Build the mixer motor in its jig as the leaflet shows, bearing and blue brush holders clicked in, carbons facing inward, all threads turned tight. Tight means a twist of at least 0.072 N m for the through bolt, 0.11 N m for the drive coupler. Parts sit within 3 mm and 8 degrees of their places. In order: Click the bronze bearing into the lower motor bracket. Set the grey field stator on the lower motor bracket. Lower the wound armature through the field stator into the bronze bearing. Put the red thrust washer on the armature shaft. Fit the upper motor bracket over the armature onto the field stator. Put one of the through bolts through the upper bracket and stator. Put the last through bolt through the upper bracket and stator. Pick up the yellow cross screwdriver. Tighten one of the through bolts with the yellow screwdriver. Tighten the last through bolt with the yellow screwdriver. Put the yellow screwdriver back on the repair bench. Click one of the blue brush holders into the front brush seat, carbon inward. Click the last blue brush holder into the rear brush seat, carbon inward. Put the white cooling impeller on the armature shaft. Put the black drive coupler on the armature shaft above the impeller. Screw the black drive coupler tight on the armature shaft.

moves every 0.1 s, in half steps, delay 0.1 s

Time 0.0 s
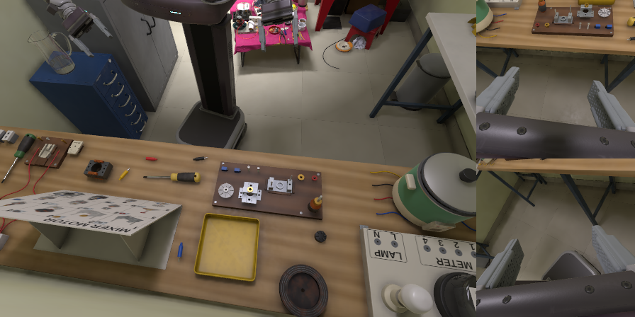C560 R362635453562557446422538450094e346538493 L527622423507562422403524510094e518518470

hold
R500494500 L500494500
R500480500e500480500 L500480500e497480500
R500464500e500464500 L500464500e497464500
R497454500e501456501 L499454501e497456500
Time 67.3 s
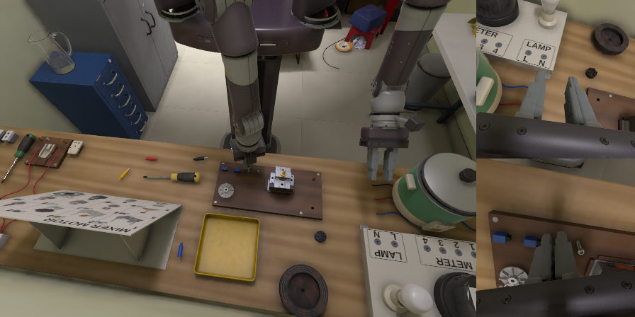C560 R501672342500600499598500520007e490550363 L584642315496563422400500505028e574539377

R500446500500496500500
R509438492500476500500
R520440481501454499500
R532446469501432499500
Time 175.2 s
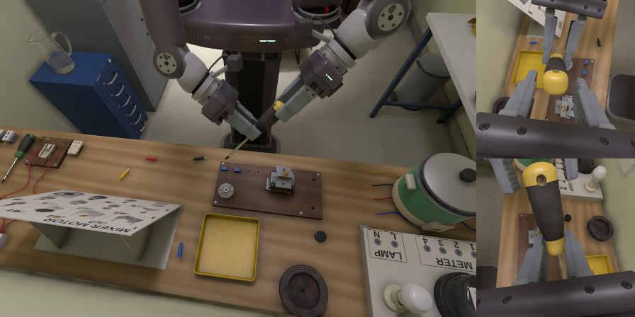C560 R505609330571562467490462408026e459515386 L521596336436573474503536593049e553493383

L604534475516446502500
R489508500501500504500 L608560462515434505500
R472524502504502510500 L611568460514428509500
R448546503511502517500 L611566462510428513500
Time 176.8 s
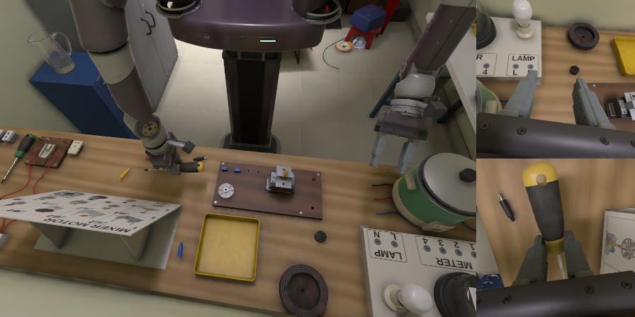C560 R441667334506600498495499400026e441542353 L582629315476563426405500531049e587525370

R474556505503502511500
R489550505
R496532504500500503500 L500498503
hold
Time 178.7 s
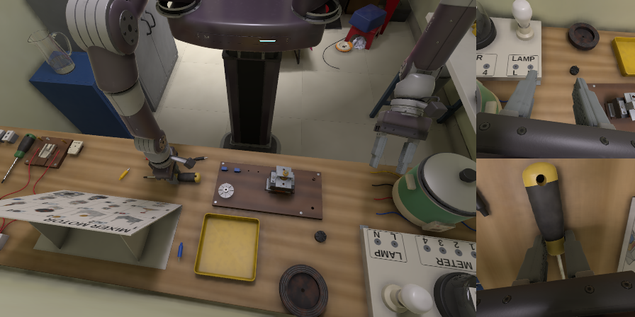C560 R437680335500600500494500400026e440555349 L582629315476563426405500531049e587525370

hold
R499504501500500500540
R499504501500500500540
R499504501499500501540
R500498503499500501536
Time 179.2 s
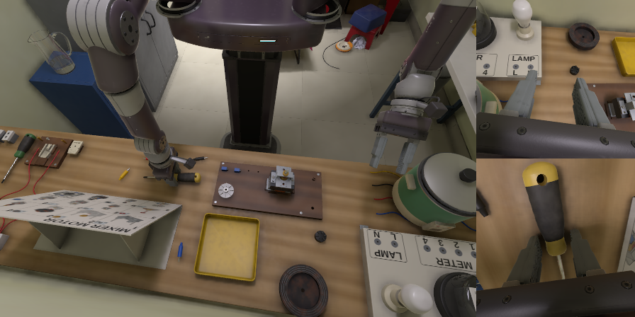C560 R437681335500600500494500400066e440556349 L582629315476563426405500531049e587525370

hold
hold
hold
hold
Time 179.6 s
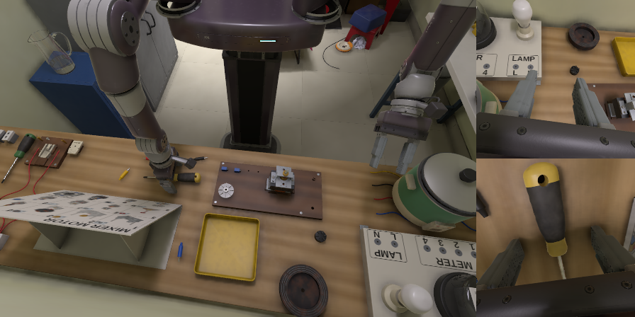C560 R438681335500600500494500400092e440556349 L582629315476563426405500531049e587525370

R499482501
R499452501
R510432499499500496500
R531430498500500489500
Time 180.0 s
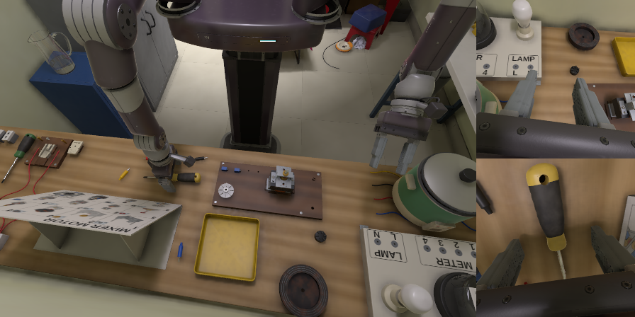C560 R438674335500600499494499400092e440547350 L582629315476563426405500531049e587525370

R547436497499502484500
R569442494498502477500
R602452491498502466500
R628460488496504459500
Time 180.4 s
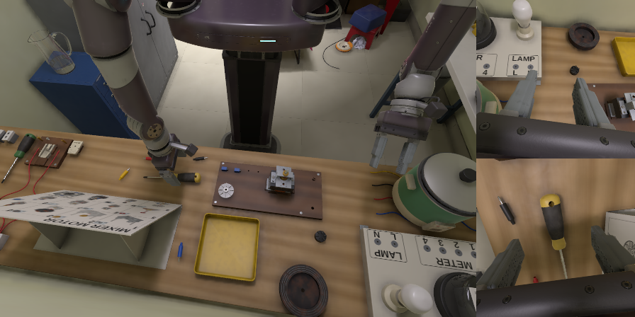C560 R451661334514599498493499400092e446537354 L582629315476563426405500531049e587525370

R637460487497504456500
R639458486495502455500
R637456487495502455500
R637456487495504455500
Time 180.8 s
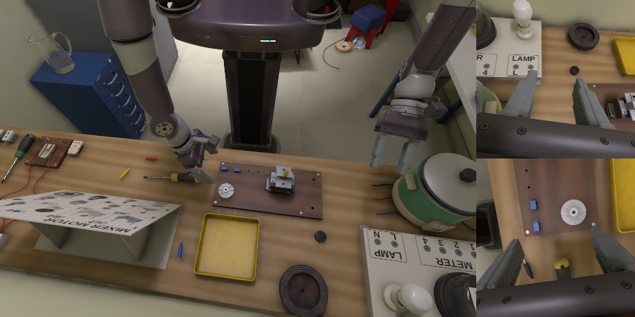C560 R477653331540592495490499400092e453536357 L582629315476563426405500531049e587525370

R635456487495504455500
R628464488497502456500
R612480489496502462500
R588500490496502473500
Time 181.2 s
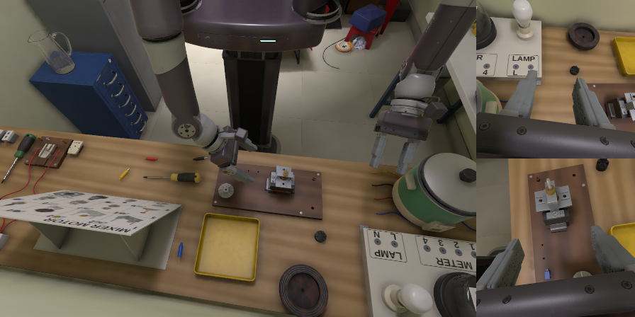C560 R509645327568573491488500401092e466540358 L582629315476563426405500531049e587525370

R555522494497502486500
R527526499499500493500e514542503 Le501500499
R508514503
hold
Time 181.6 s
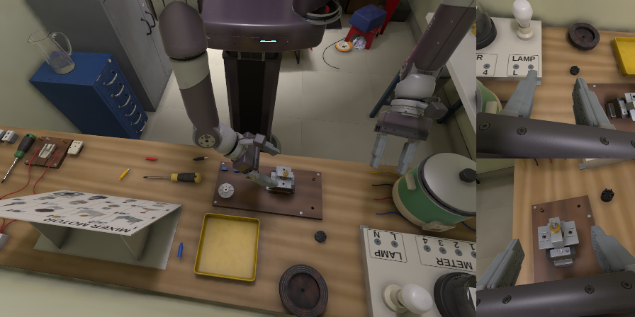C560 R520649326575566490488500401092e470548358 L582629315476563426405500531049e587525370

hold
hold
R513514499
R526530498500500503500
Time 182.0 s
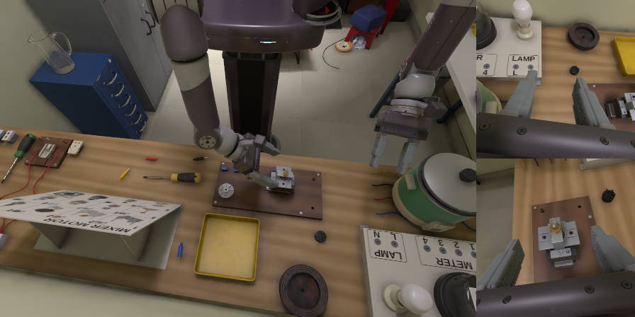C560 R521649326575565490487499401092e471549358 L582629315476563426405500531049e587525370

R531536498
R530534499500498503500
R523528500
R516520499
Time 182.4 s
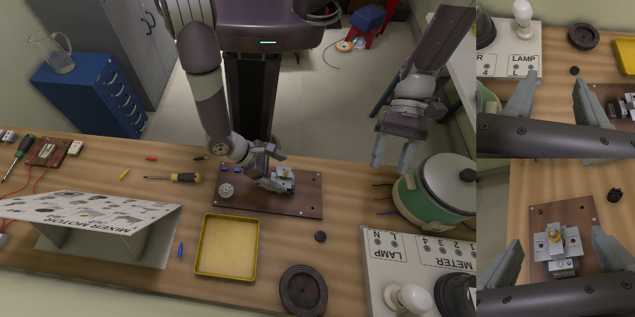C560 R528657325574567492489500401092e476557358 L582629315476563426405500531049e587525370

R508510500
R501502501
hold
hold
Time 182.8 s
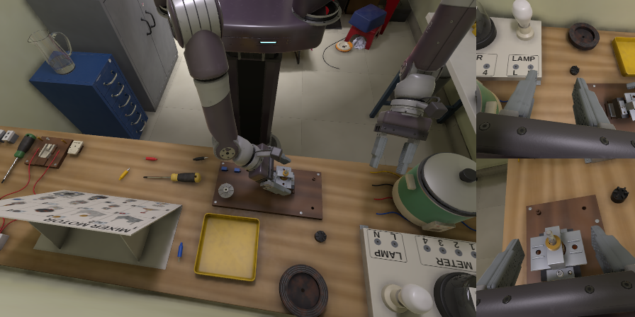C560 R530659324574567491489500401092e477559358 L582629315476563426405500531049e587525370

R497498503500500500460
R497498503500500500460
R500498503500500500460
R499498501500500500490
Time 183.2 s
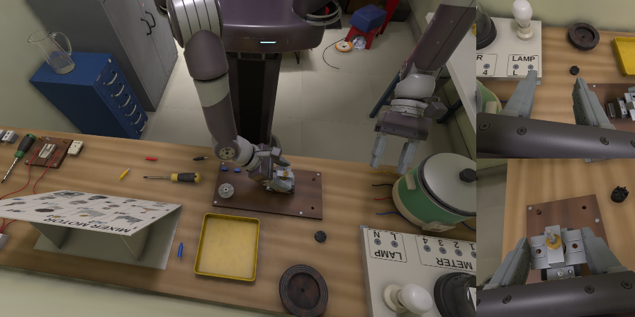C560 R529659325574567491489500401069e477559358 L582629315476563426405500531049e587525370

R499498501500500500490
R499498501500500500490
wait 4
R499496501
R500494503500502500500
R501494501500504500500
R501494501499504499500
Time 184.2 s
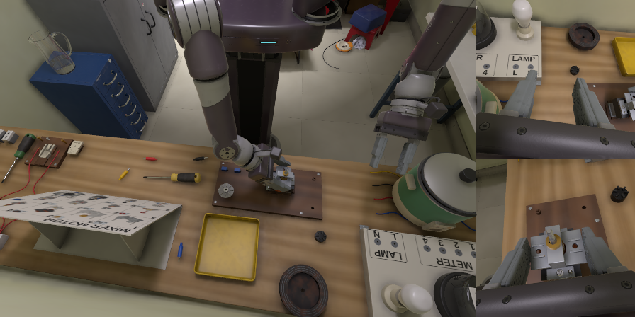C560 R530659325573567491487500401069e477558358 L582629315476563426405500531049e587525370

R504494501
hold
R499496501499502496500
R493496501499502490500
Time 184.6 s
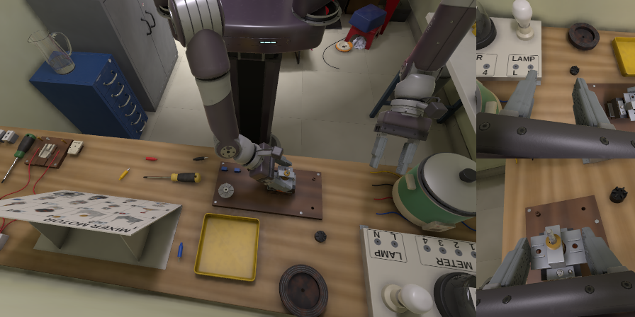C560 R530659325574567489486500401069e477559359 L582629315476563426405500531049e587525370

R491498503497500489500
R491498503499500490500
R494498503499502493500
R494500503499502496500
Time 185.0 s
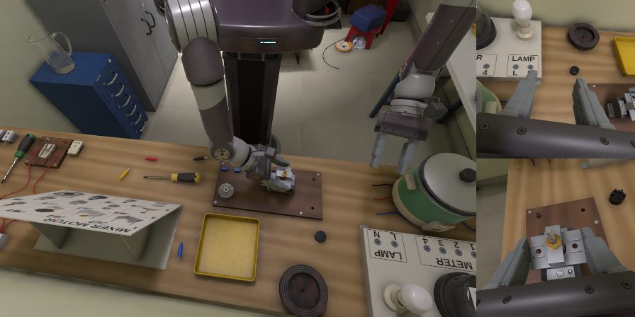C560 R529660325578561489486500401069e475562358 L582629315476563426405500531049e587525370

hold
R497498503500500500500
hold
hold
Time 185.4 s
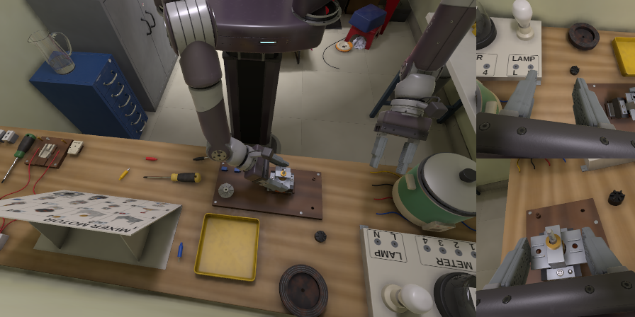C560 R529660325580559488486500401069e474563358 L582629315476563426405500531049e587525370

R499498501500500500513
hold
hold
hold
R489490505497498506500
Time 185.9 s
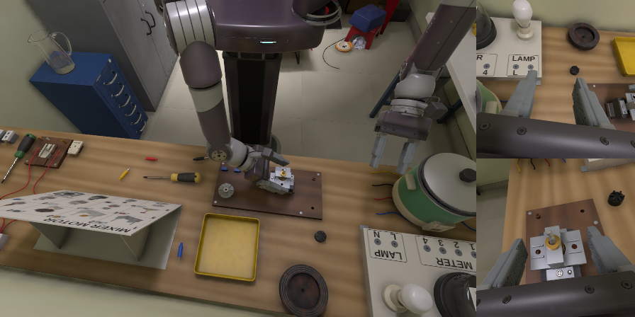C560 R529660325580559488486500401082e474563358 L582629315476563426405500531049e587525370

R472472508493494513500
R460466511480480517500
R457474516460462522500
R460484516447448526500
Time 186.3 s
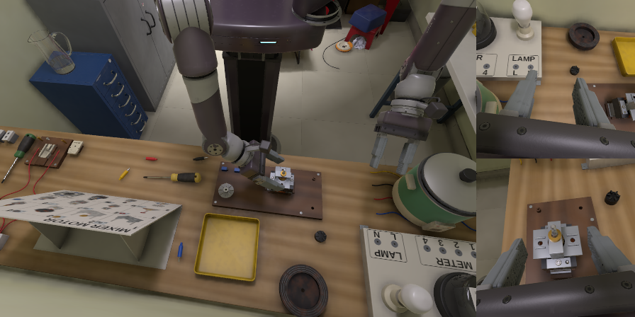C560 R524656326576564489493491401082e472555358 L582629315476563426405500531049e587525370

R464494515444442526500
R467500515447438529500
R470502515451436530500
R471504516454434530500
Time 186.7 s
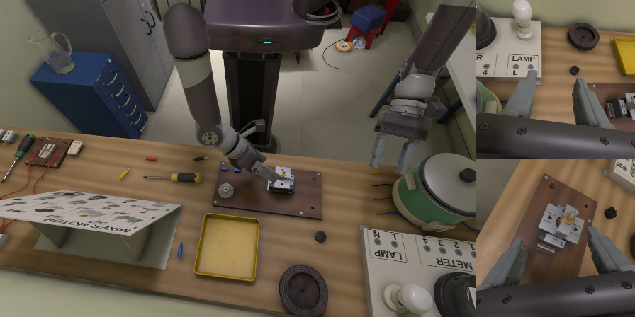C560 R515654329564576490544453423082e470547362 L582629315476563426405500531049e587525370

R471504516456434529500
R470502515458432529500
R470502515463430530500
R470502515467430529500
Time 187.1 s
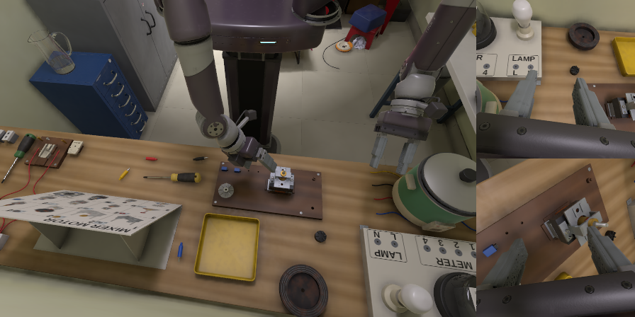C560 R510655332551586492579449466082e471544365 L582629315476563426405500531049e587525370

R470502515470428529500
R471502516474426528500
R470502515478424526500
R470502515481422524500
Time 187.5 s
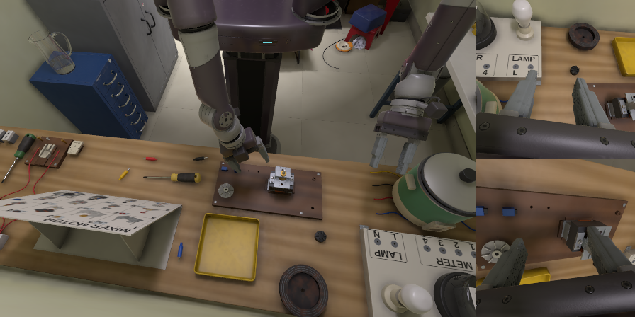C560 R503656335535594494591468526082e473540367 L582629315476563426405500531049e587525370

R470502518484418518500
R470504518487418518500
R469508516490420521500
R471514514491428525500
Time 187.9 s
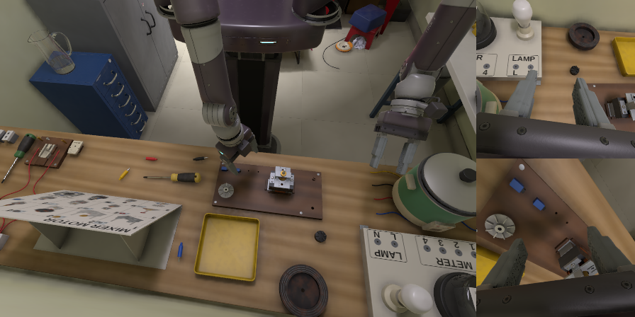C560 R496657338519598499555490583082e475538367 L582629315476563426405500531049e587525370

R474518511491440528500
R480526508494458523500
R487536507498476513500
R493532504500488506500
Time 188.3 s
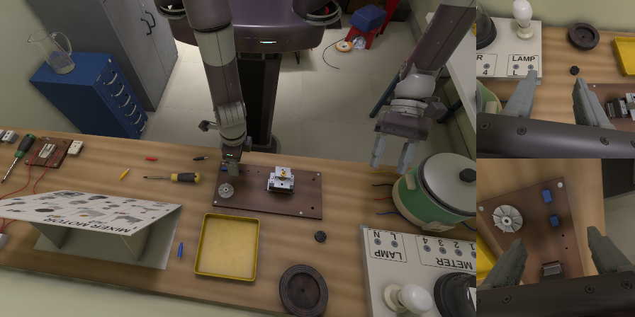C560 R492661340503600499520501598082e480540365 L582629315476563426405500531049e587525370

hold
hold
hold
hold
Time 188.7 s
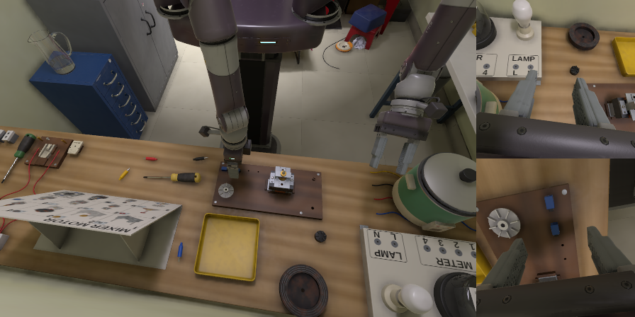C560 R491665340500600499515501599082e481544364 L582629315476563426405500531049e587525370

R497526500499500499460
R496550499499498499460
R497550500501498499460
R497540503500500500487
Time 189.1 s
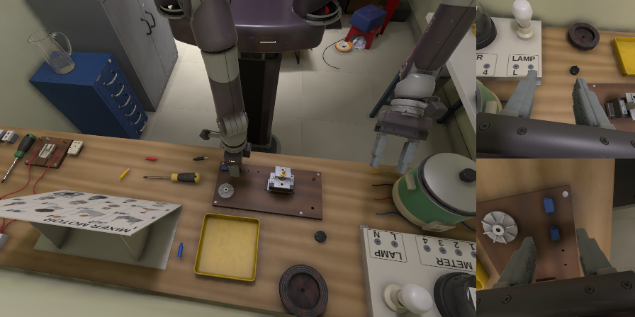C560 R491673340500600499514501599031e481552362 L582629315476563426405500531049e587525370

R497522503
R499504501499500499500
hold
hold
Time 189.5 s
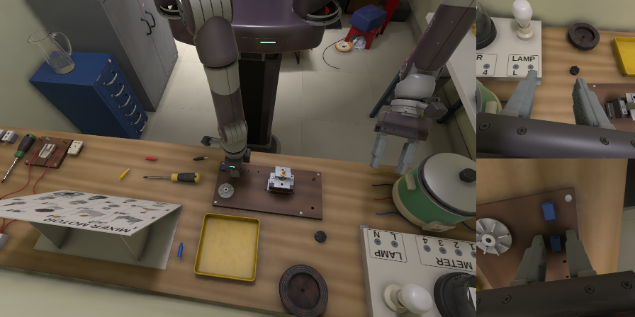C560 R491677339501600499514501599029e481554362 L582629315476563426405500531049e587525370

R499498501500500500470
hold
hold
hold
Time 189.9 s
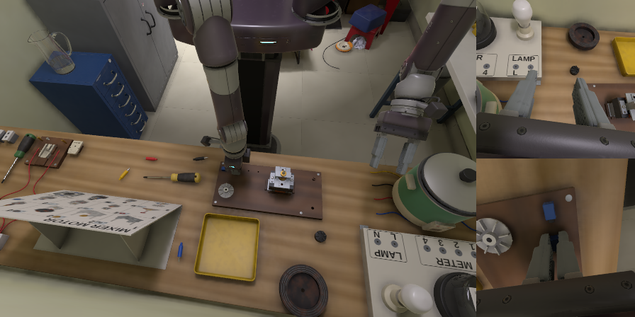C560 R491677339501600499514501599011e481554362 L582629315476563426405500531049e587525370

hold
hold
R500474503500502500500
R506448500500508500500
R527444496500536500500
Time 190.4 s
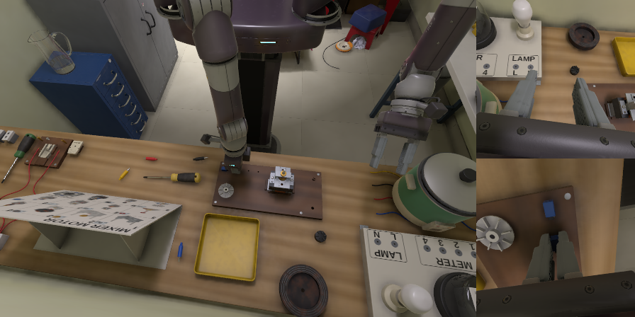C560 R491673339501600499515501599011e481552362 L582629315476563426405500531049e587525370

R551452492500566500500
R564458488500580500500
R568460487500584500500
R568460487500586500500
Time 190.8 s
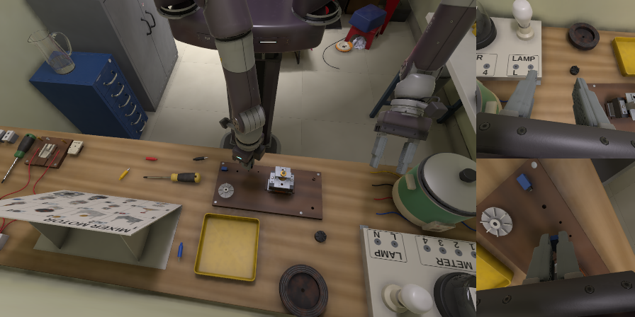C560 R505662337500600498567501574011e488543366 L582629315476563426405500531049e587525370

R567460488501586499500 L497498503
R567460488500586497500
R564462488499584499500
R557470490500576500500
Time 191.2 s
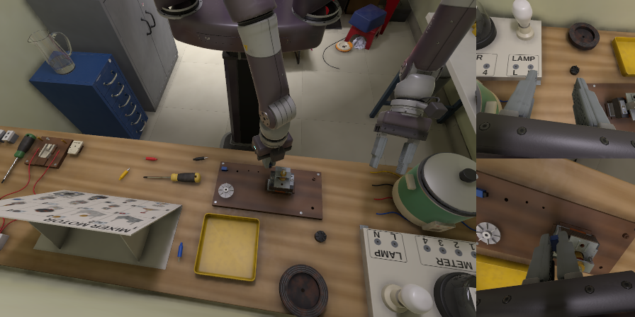C560 R520653334500600499598500518011e495541369 L582629315476563426405500531049e587525370

R548484492500562500500
R531506495499540499500
R513526499499518499500
R501522501
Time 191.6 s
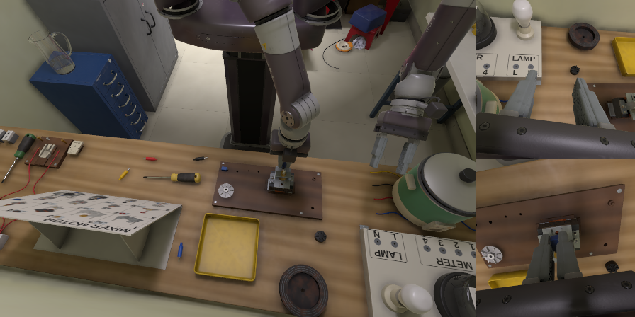C560 R527653332500600499599500487011e498544370 L582629315476563426405500531049e587525370

hold
hold
hold
R500502503499504499500
R500506503496504499500
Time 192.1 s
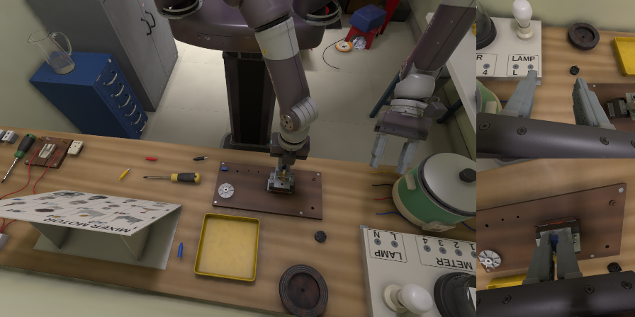C560 R528655332500600499599499485011e499546369 L582629315476563426405500531049e587525370

R499508504497502500500
R497506503
R499504499
R499500496
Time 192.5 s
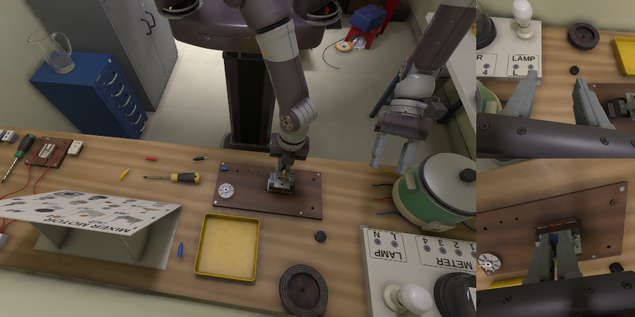C560 R528657332501600497599499483011e499547369 L582629315476563426405500531049e587525370

R499500496
R497502497
R499508499
R497512500
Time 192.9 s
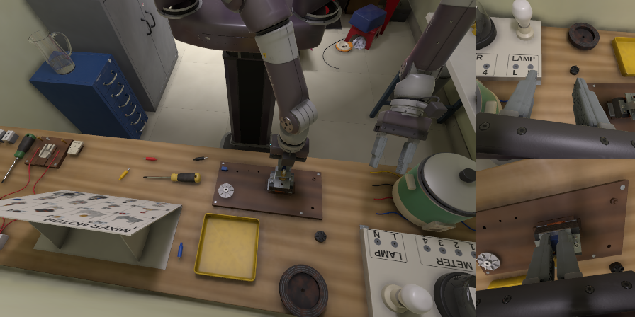C560 R528657332501600498599499484011e499548369 L582629315476563426405500531049e587525369

R499516501
R499522501
R499524501
R499526504
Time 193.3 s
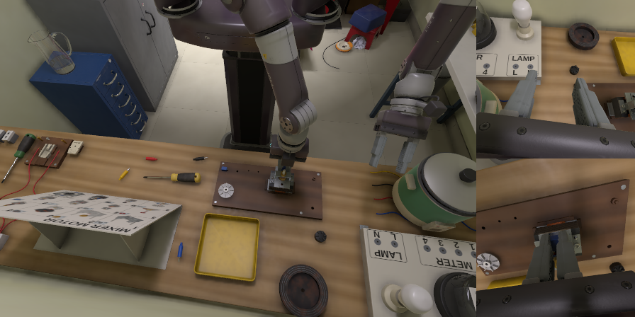C560 R528658332500600497599499483011e499549369 L582629316476563426405500531049e587525369

R499522504501500499500
R499516501
R499510501
R499506501
